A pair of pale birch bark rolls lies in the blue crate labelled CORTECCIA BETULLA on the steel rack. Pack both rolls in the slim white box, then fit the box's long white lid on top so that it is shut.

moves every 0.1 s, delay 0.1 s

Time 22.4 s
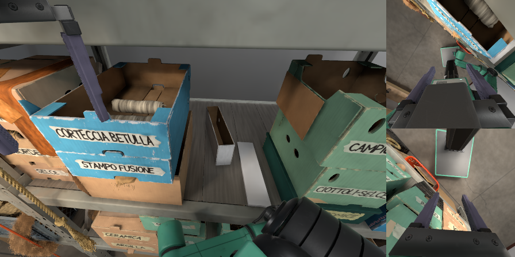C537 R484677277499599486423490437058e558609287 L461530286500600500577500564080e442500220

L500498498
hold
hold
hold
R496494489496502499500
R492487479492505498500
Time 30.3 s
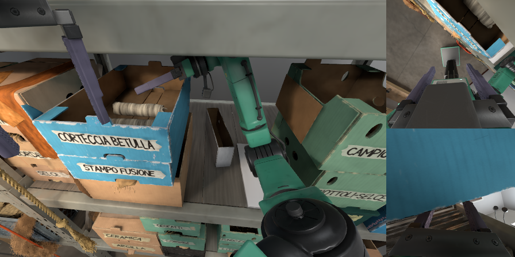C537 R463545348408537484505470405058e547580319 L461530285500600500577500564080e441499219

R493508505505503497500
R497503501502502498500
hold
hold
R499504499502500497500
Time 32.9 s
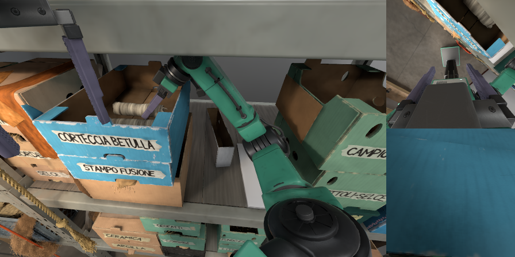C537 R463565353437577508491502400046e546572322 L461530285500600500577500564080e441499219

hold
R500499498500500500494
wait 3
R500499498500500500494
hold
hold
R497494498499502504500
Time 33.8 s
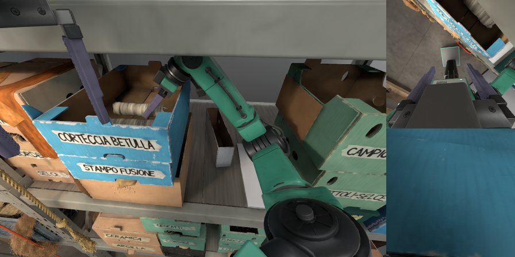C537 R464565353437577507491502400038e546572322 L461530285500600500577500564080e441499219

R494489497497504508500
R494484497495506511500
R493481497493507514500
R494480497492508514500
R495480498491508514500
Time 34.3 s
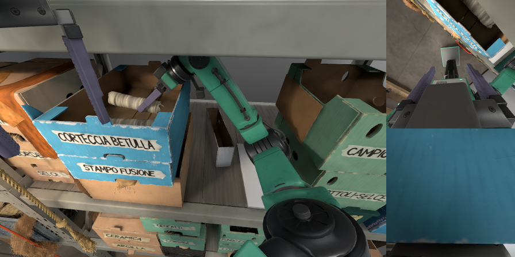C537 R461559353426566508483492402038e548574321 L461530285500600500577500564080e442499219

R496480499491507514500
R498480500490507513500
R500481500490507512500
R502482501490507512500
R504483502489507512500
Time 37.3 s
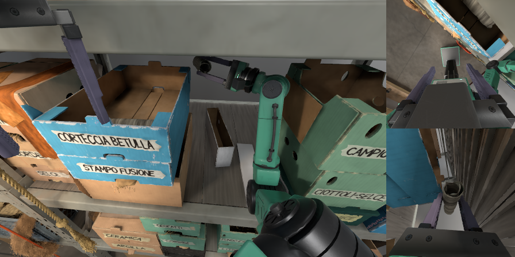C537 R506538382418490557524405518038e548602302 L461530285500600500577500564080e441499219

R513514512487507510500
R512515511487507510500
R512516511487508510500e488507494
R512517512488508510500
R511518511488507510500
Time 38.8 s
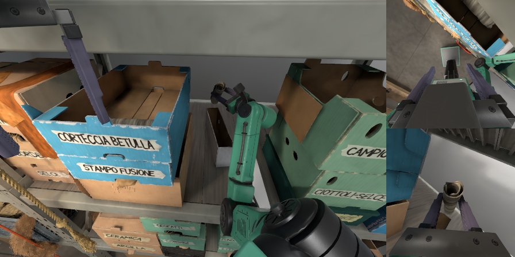C537 R524570403455505589583465544038e529610293 L461530285500600500577500564080e441499219

R503511502495504505500
R502505500497503503500
hold
hold
hold
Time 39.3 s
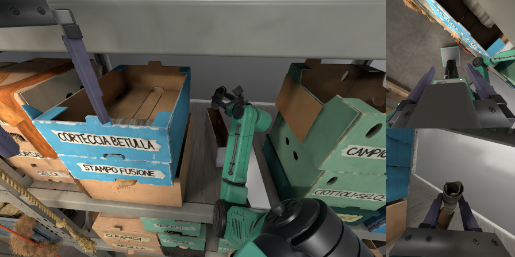C537 R526576405461510592588475540038e525610293 L461530285500600500577500564080e441499219

hold
hold
R501498498
hold
R500498498
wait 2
R497507502498502501500
R495516505495504503500
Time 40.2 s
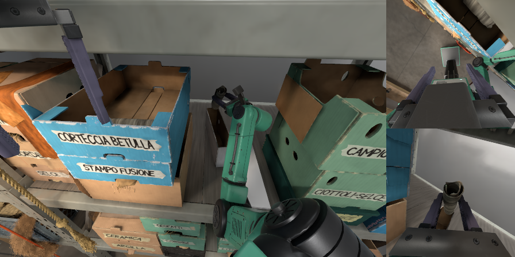C537 R526576405461510592588475540038e525610293 L461530285500600500577500564080e441499219

R495523507493507505500
R497528509491508505500
R498529509491509504500
R500528507491509504500
R501524505492508503500
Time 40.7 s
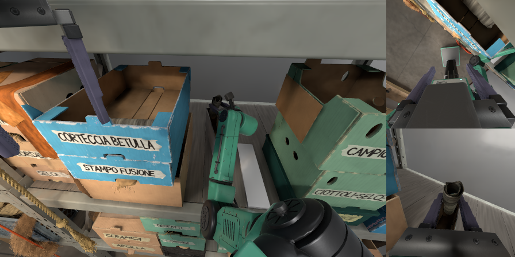C537 R525591410473521594595489530038e517608291 L461530285500600500577500564080e442499219

R501520503494507502500e491497499
R500514502496505502500e494498499
R499509501497504501500e495498500
R500504499e497498501
hold
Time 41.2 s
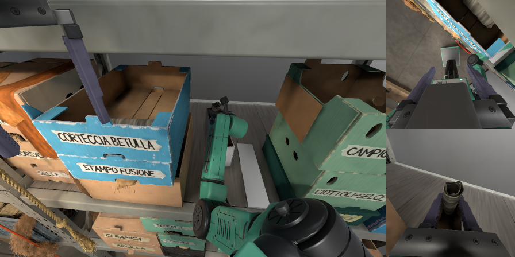C537 R525600413482530594598495521038e512607291 L461530285500600500577500564080e441499219

hold
hold
R500498498500500500520
hold
hold
hold
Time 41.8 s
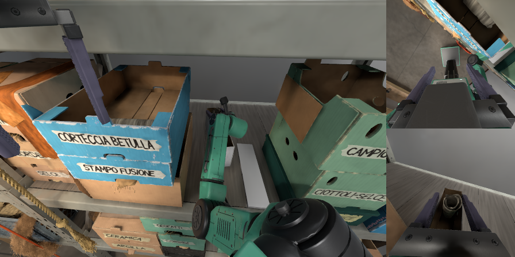C537 R525600413482530594598494521058e512607291 L461530285500600500577500564080e441499219

hold
hold
hold
R498490497503497498500
R496480496506494495500
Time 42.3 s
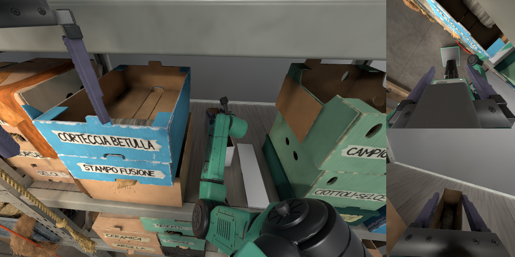C537 R525600413481529594597494521058e512607291 L461530285500600500577500564080e441499219

R494472494509491492500
R493467492511490490500
R492465491511489490500
R492466491511489490500
R491466490512489490500e521503504
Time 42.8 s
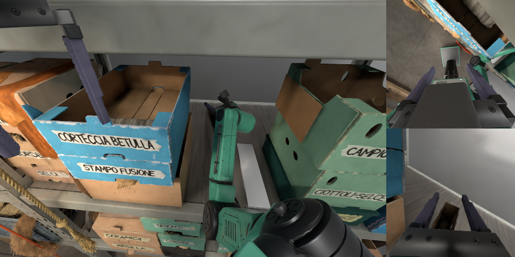C537 R521583410468516593590473535058e519609292 L461530285500600500577500564080e441499219

R490466489512490490500e522502504
R491467488512490490500e520501505
R491468487512490490500e519499506
R490469486512490491500
R489469486513490491500
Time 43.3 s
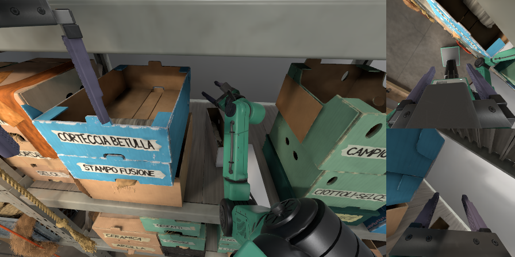C537 R516567405455505589576450541058e530609294 L461530285500600500577500564080e441499219

R490470485513490490500
R490471484513490490500
R489471484513490491500
R489472483513491491500
R489473482513491490500
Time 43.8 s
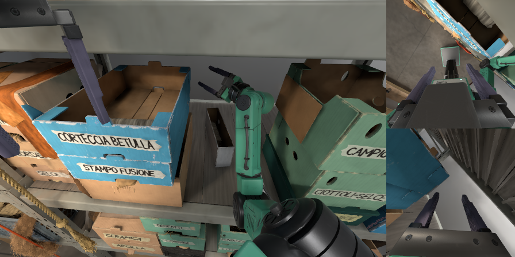C537 R510550397437493578555426538058e539607298 L461530285500600500577500564080e441499219

R488474481513491490500
R488476481514491491500
R487477481514491491500
R486479480513491491500
R486481480513490491500
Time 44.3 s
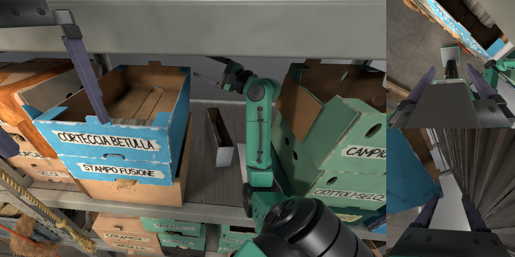C537 R503537387424488564534409524058e545603302 L461530285500600500577500564080e441499219

R485483480514490491500
R483486479514491491500
R482489479513491491500
R481491479513490491500
R480494479513490491500
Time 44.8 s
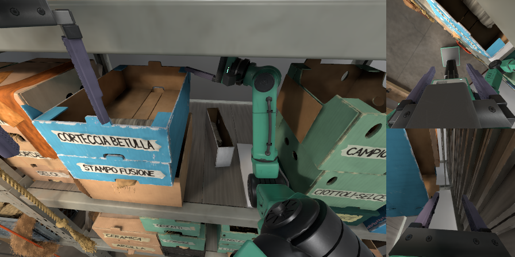C537 R495530378413488548516402506058e549598306 L461530285500600500577500564080e441499219

R480496479513490492500
R480498478513490492500
R480500478513490491500
R480500478513490491500
R481502477513490491500
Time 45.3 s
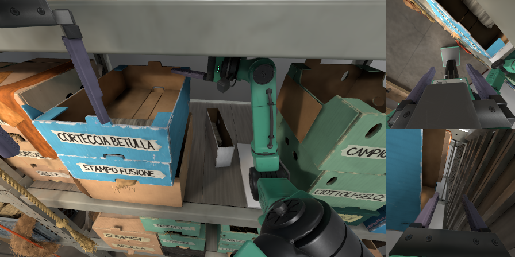C537 R483529366404495526499402480058e550594309 L461530285500600500577500564080e441499219

R482503477513491491500
R482504477513491490500
R483505476513491490500
R484507476513491490500
R486507476513491490500
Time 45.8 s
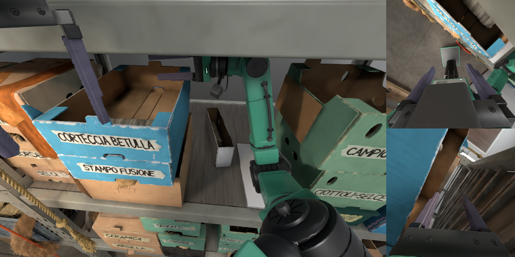C537 R473532354401509510487412455058e551590312 L461530285500600500577500564080e441499219

R487508476513491490500
R485510477512491490500
R483513480512491490500
R483515481512490490500
R483516482512490490500
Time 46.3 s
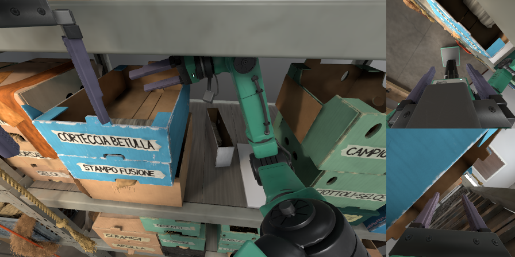C537 R464538343404528497482428433058e551585316 L461530285500600500577500564080e441499219

R484517483512490490500
R486517483511491491500
R489516485509492492500
R492514488508493493500
R495510492506495495500
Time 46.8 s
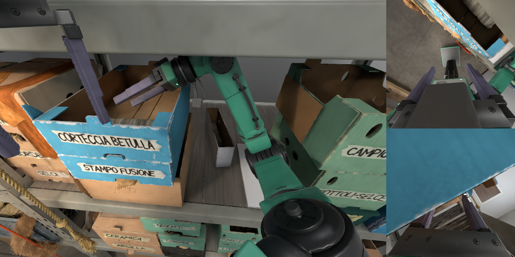C537 R457548335412545488484447417058e548580318 L461530285500600500577500564080e442499219

R497506494504496497500
R498503496502498498500
R499501497
hold
hold
R501502499502499499500
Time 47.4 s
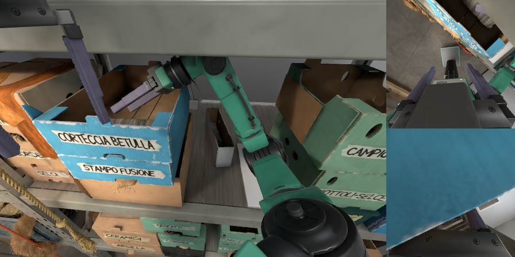C537 R455551333414550487486452413058e547579319 L461530285500600500577500564080e442499219

R501506499504498497500
R502508499505496495500
R503510499506495494500
R503511499506495493500
R503511498506496493500
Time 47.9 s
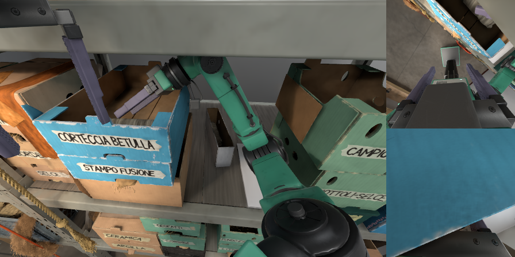C537 R456554334419556486487459409058e547578320 L461530285500600500577500564080e441499219

R504510497507496493500
R505511497507495493500
R504510499507495493500
R503509502507496493500
R500507509508498495500
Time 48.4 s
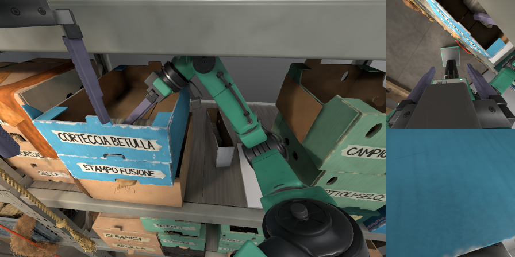C537 R458561334428568487491473404058e546576321 L461530285500600500577500564080e441499219

R497505514509500496500
R499504512508500496500
R502504508506500497500
R504503504504500498500
R504502501503500498500
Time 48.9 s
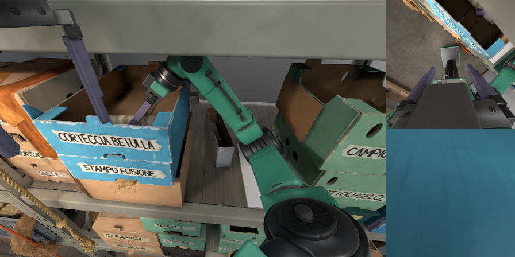C537 R459565340435575496492487401058e545573322 L461530285500600500577500564080e442499219

hold
hold
hold
R500500499500500500494
hold
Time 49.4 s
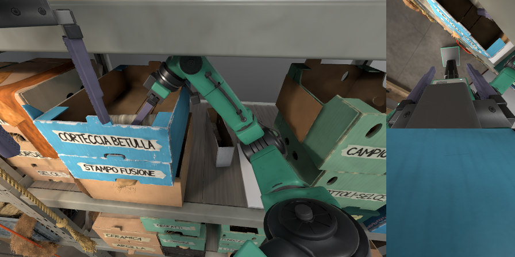C537 R459565341436577498492490401058e545573322 L461530285500600500577500564080e442499219

hold
hold
hold
hold
R500499498500500500494
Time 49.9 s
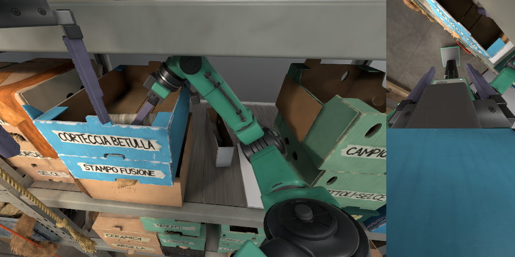C537 R459565341436577498492490401052e545573322 L461530285500600500577500564080e442499220

hold
R500499498500500500494
hold
R500499498500500500494
hold
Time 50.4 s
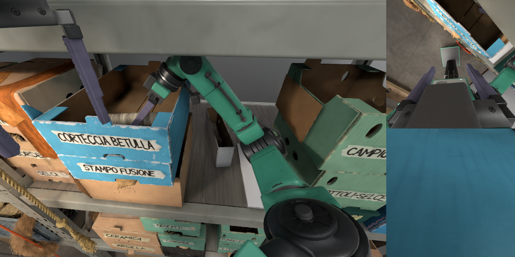C537 R459565341436577497492490401040e545573322 L461530285500600500577500564080e442499219

R500499498501500500495
hold
R500499498500500500500
hold
hold
R498494499502498504500
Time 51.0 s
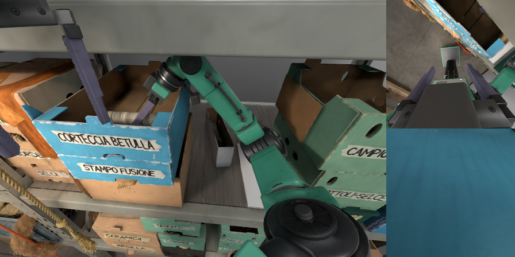C537 R459565341436577498492490401035e545573322 L461530285500600500577500564080e441499219

R495488500505496508500
R494484500507494511500
R495481501508493513500
R496479502509492514500
R498479503510492513500
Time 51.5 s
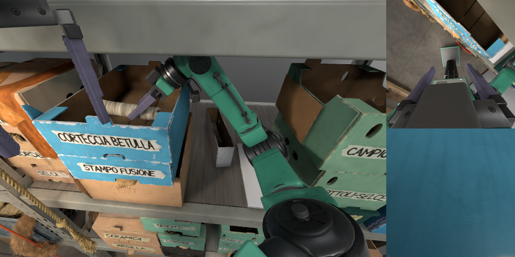C537 R457559342425566498501499400035e547575321 L461530285500600500577500564080e442499219

R500479504511493513500
R501479505511494513500
R503479505511494513500
R505479506512494512500
R507479508513495512500
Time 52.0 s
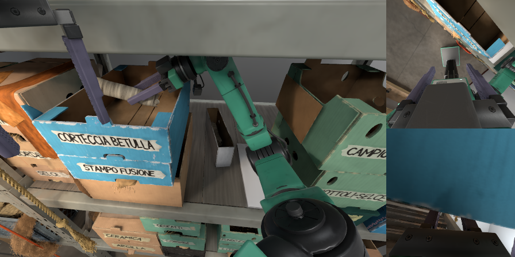C537 R458547346410543498513523404035e549579319 L461530285500600500577500564080e441499219

R509480509514496511500
R511481510514498510500
R514482511515499510500
R516484512516500510500e499510495
R517485512516501509500
